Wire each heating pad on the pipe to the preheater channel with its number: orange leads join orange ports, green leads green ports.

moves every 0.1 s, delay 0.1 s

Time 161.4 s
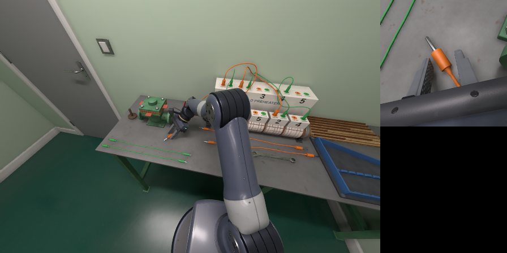C549 R468653367442576472456500590035e523558318 E512548

hold
hold
hold
hold
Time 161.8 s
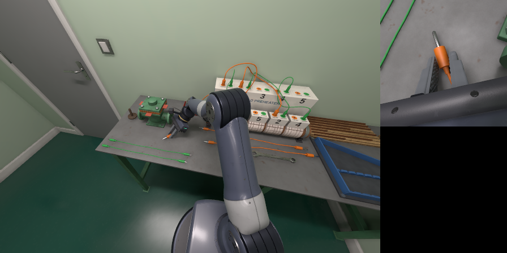C549 R468653367442577472456499590017e523558317 E512548

hold
hold
hold
R501492499
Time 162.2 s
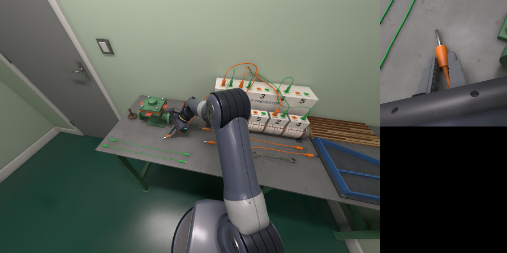C549 R468653367442577472456499590016e523558317 E512548

R502482499
R504471499500499499500
R508463498501498498500
R516458496503497495500
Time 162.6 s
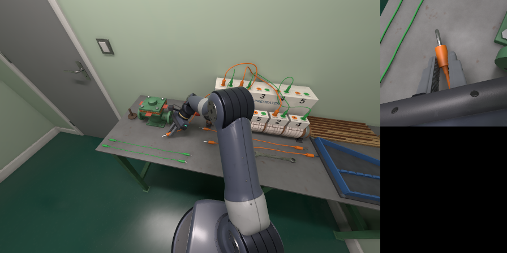C549 R469646367443577472456500590016e524555315 E512548

R525455495504495493500
R535457495505493490500
R541462494507492488500
R544465494508492487500
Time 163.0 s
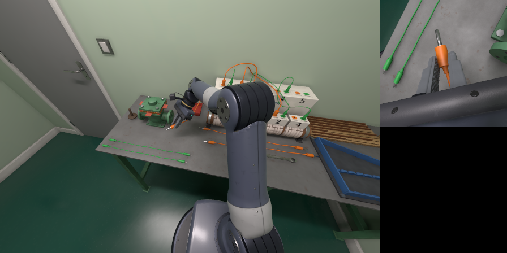C549 R479628366453584473450499586016e528546305 E512548

R545466494508491487500
R545465495509491487500
R545465495509491488500
R545465495509491488500
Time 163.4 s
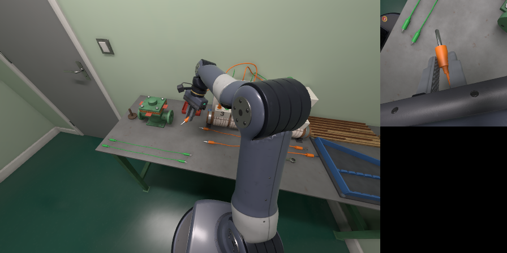C549 R498612364473594480439499579016e533539294 E512548

R545466496510491488500
R545466498511491488500
R546466500512491489500
R547467503512491489500
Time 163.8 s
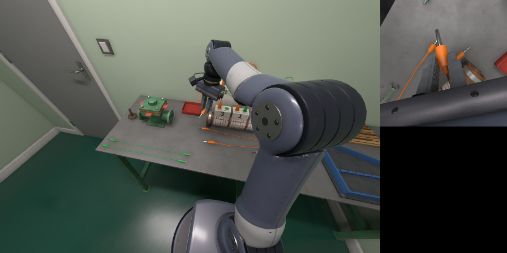C549 R517597363492599492429500570016e537534284 E512548

R547468506512490489500
R546470509513490489500
R546471512514491490500
R545474516514491491500
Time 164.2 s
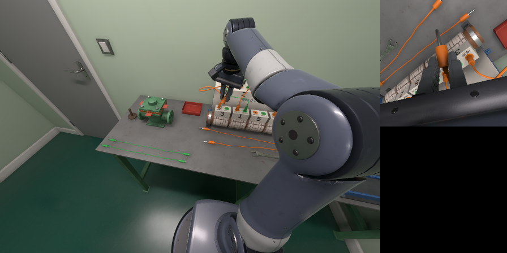C549 R538583366507599511419500559016e540531275 E512548

R545477520514491491500
R544480524514491491500
R544482528515491492500
R542486533515491493500
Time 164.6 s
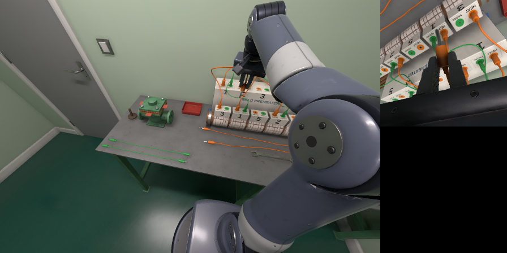C549 R557573374517593533412500547016e543531271 E512548

R541489537515491494500
R540492540515491494500
R539493541515492495500
R539493542516492495500
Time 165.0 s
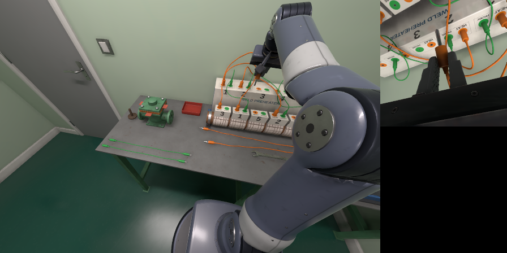C549 R575567390520582554406500534016e547532275 E512548

R537497539515492496500
R531512532513493497500
R522528522510495498500
R510535511506497499500
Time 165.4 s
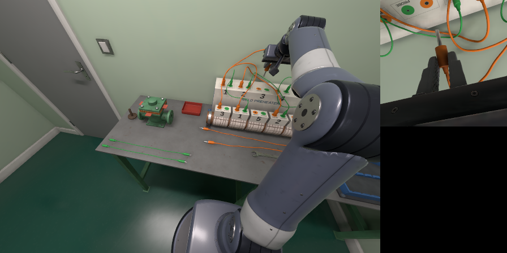C549 R591568406517568572403500523016e553535284 E512548

R502535502
R499528498
R499519498
R500509499
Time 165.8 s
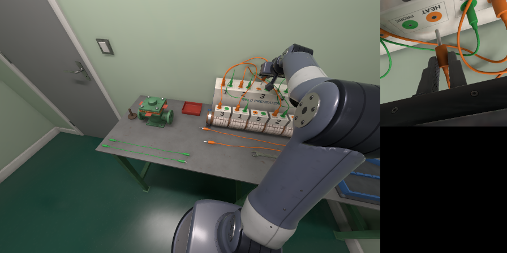C549 R594582409516563576402500520016e554535285 E512548

R500503499
hold
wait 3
R499499499
hold
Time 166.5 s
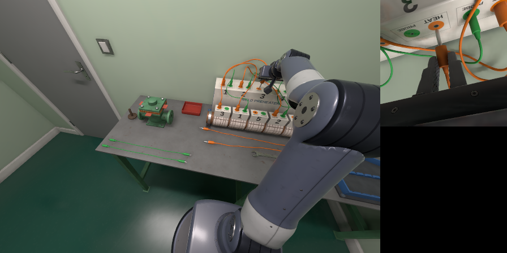C549 R594585409516564575402500520016e554536285 E512548

hold
hold
R501502502
R501505504499500499500
R501507503
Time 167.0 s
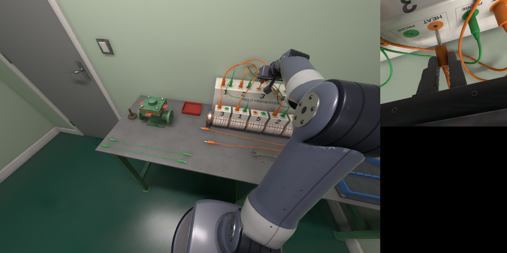C549 R594585409516564576402500520016e554536286 E512548

R500506500
R500505499
R500505499
R500504500
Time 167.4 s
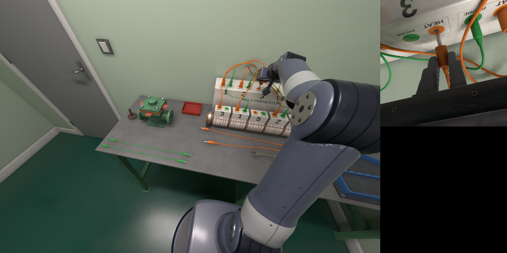C549 R594588410516564575402501520016e555536287 E512548

hold
hold
hold
R501507499
R501515499
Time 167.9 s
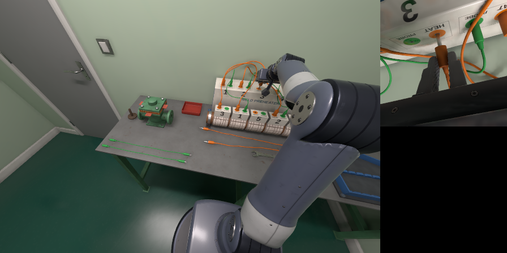C549 R594589410516564575402501520016e555536287 E512548

R501520500
R501520500
R501522501
R501519501
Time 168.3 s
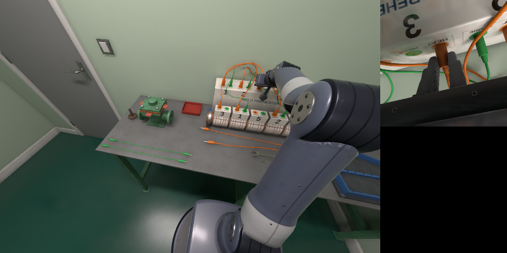C549 R594594410516563576402501520016e555537288 E512548

R501517501
R501516501496500501500
R501511501
R501505501
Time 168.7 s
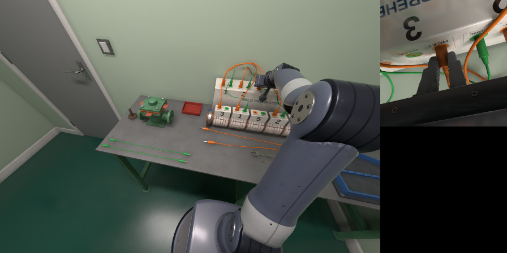C549 R594594410517562577402501521016e555537289 E512548

R500501500497500500500
R500498500
R500497500
hold
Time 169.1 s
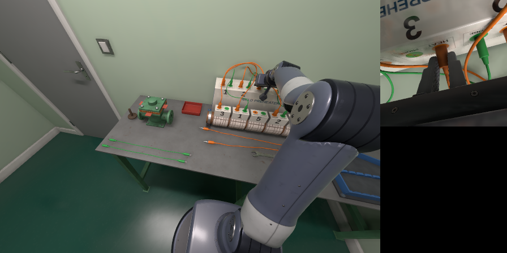C549 R594594410517564575402501521016e555537288 E512548

hold
R501498500500500500513
R500498499
R498493491
R495486482500499500500
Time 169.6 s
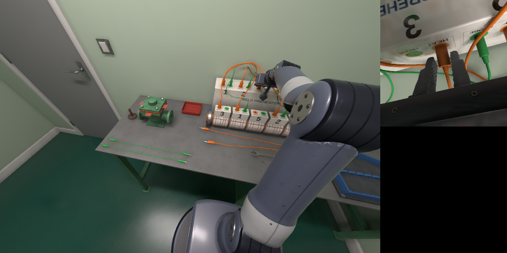C549 R594594410517564575402501521028e555537288 E512548

R488482472497497500500
R479482467494494501496
R471484465490490501500
R466487464487487501500
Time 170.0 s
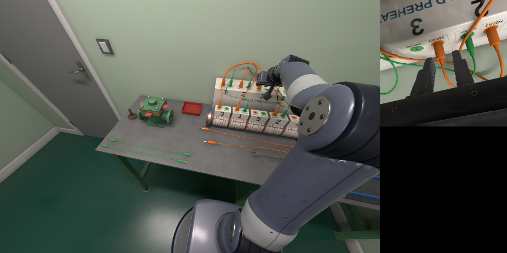C549 R588587399513567573401501516027e551533278 E512548

R464489464486486501500
R464489464486486501500
R464489464486486500500
R464489463486486499500
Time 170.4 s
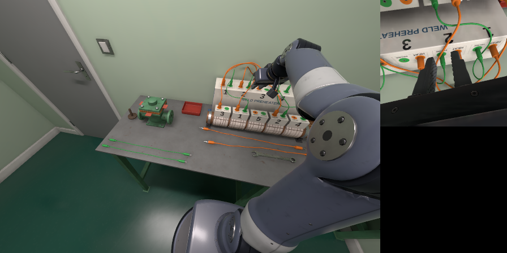C549 R573582384499580560400502496025e547530268 E512548

R464489463486487498500
R465489463486487498500
R466490464486486497500
R466492465486486496500
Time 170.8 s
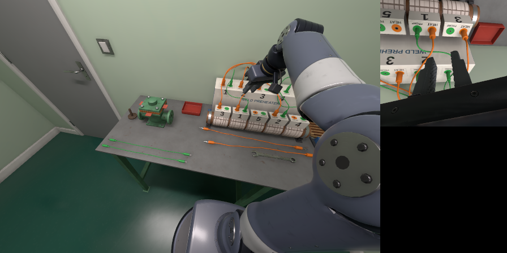C549 R558577368492591541403502477025e544529261 E512548

R466495468487486496500
R466499470487486495500
R466502472487486494500
R466504474487486494500
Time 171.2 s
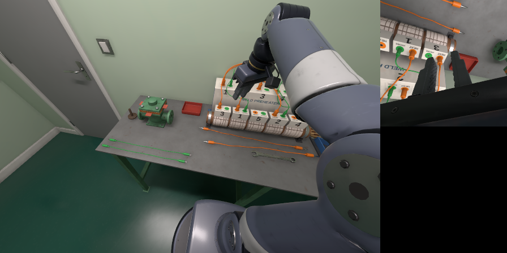C549 R543575354492597521410502457025e542529258 E512548

R467507476488487494500
R468510479489487493500
R468514481489487492500
R467518484489487492500
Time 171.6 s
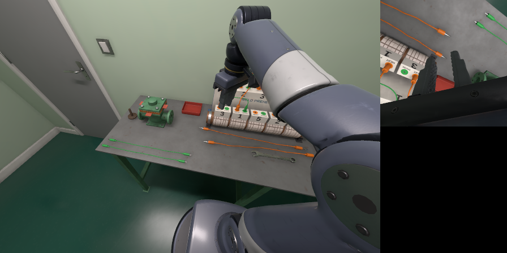C549 R528578344500600503420501439025e541529259 E512548

R467523487490487491500
R468526490490487491500
R468530493491487491500
R468533496492487490500
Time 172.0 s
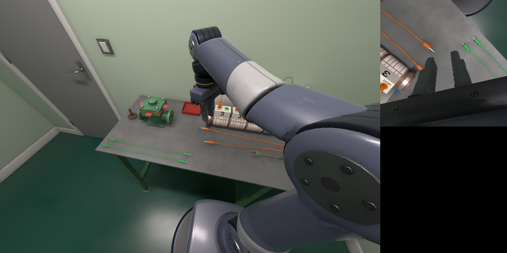C549 R513588338515598488434501425025e537530266 E512548

R468536499492487490500
R469539501493487490500
R469540502494488490500
R469539502494488489500
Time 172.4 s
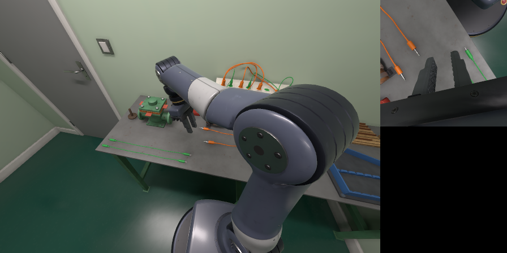C549 R499604337533592482451501413025e526534278 E512548

R470539503495488489500
R471541503496488489500
R476543502496489490500
R484545501497490491500
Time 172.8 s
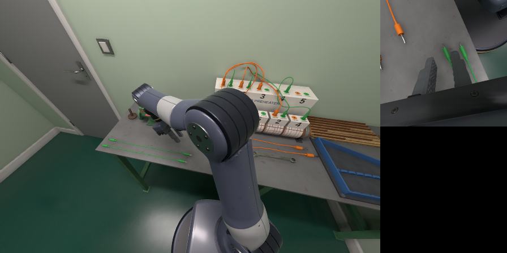C549 R485622338552583483468500405025e509543290 E512548

R495543500499493494500
R504538498499496497500
R509527497
R509517498500500500500
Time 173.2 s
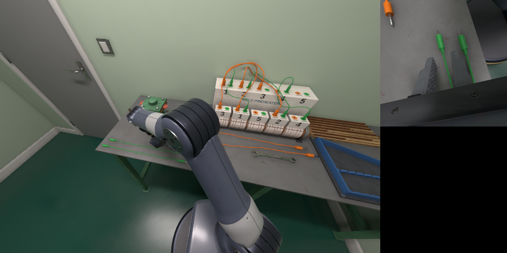C549 R482641338563577486478500402025e498552296 E512548

R505507499
R502502499
hold
hold
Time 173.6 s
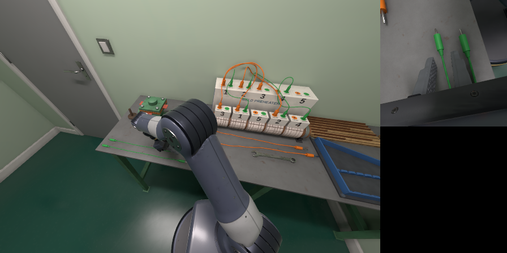C549 R484646338563577486479500402025e498553297 E512548

R508502499
R516505499
R521509499500499500500
R521512498
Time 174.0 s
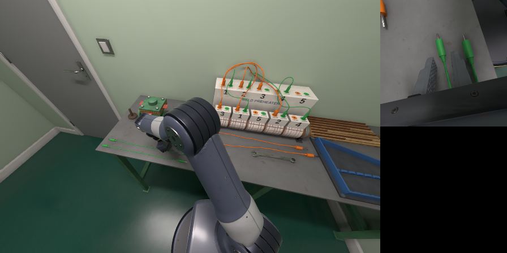C549 R488647338563577486479500402025e499552297 E512548

R515513498
R508511499
R504507499
hold
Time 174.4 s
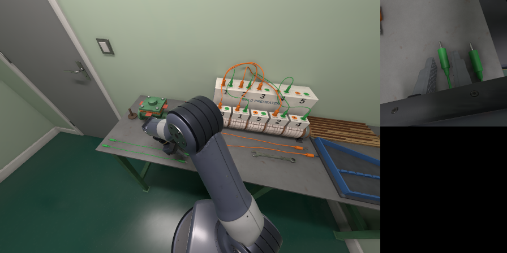C549 R493653337563577487479500402025e501552298 E512548

R501500499500500500476
hold
hold
hold
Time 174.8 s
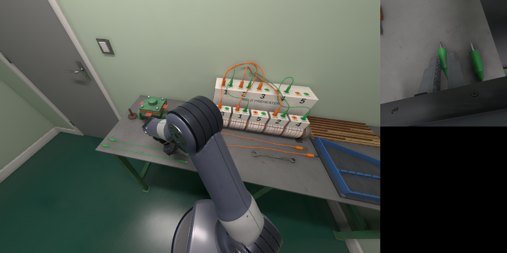C549 R493653337563576487480500402012e501552298 E512548

hold
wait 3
R501492499
R501483499
R502472499501501502500
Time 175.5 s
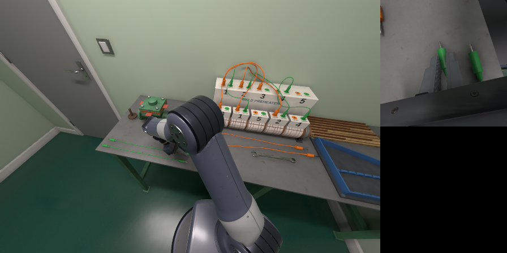C549 R494650337563576487479500402011e501552298 E512548

R504466499501503503500
R509465498502507506500
R513469497503511509500
R516479496503513511500
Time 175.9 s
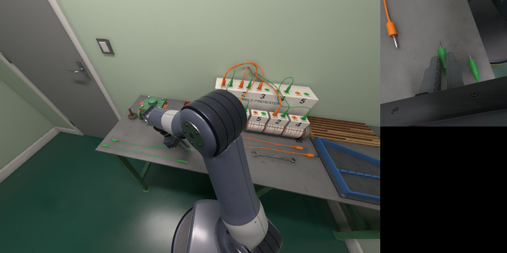C549 R496637337556581484472501404011e508545292 E512548

R516489497504514511500
R516493498505514511500
R516493498506514511500
R516493498506514511500
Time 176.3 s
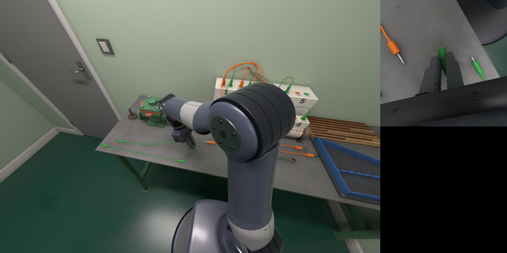C549 R503632336538590480453500412011e520538286 E512548

R515492498507513510500
R516492499507513510500
R516492499508514510500
R516492499508514509500
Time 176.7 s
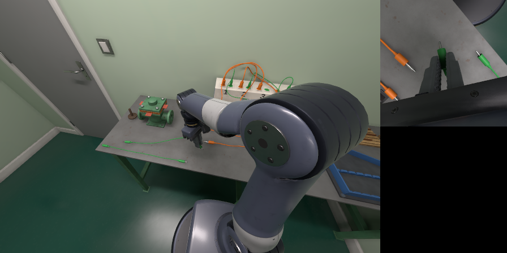C549 R509628336519597484435500424011e530533278 E512548

R516492499509513508500
R517492500509513508500
R517492501510514508500
R517492501510514507500
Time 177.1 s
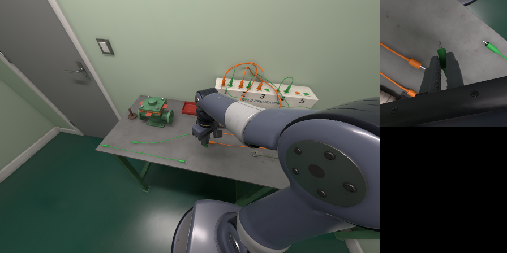C549 R516625336504600495421500439011e537530267 E512548

R517491501510513506500
R518491501511513506500
R518491501512514505500
R518491503511514505500
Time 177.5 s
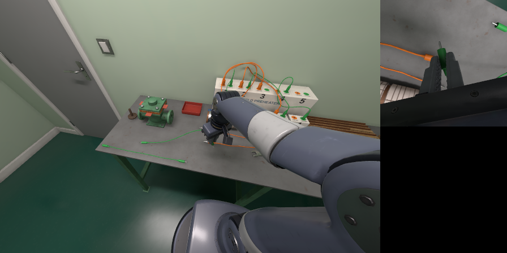C549 R524621337494599512410500456011e542529255 E512548

R518491505511514504500
R518490508512514503500
R517490511512514503500
R517490514512513503500
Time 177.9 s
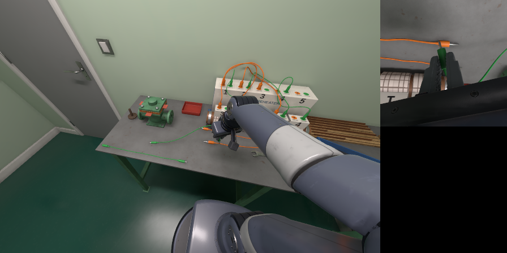C549 R531617340493595530403500476011e543529244 E512548

R517489517512513502500
R517488521512514501500
R516487526513514500500
R515487532513514499500
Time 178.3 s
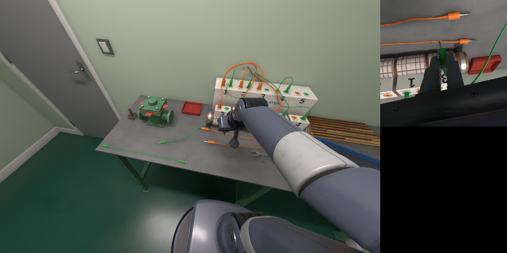C549 R539612348498588548400500497011e542530240 E512548

R515486538512514499500
R513485545512514498500
R512485550513514498500
R512486552512513497500
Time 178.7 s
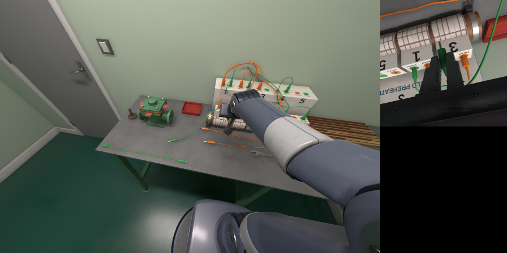C549 R544606366512577562402500518011e542529248 E512548

R512488552512513497500
R510498546510511497500
R509509538508508497500
R507515524
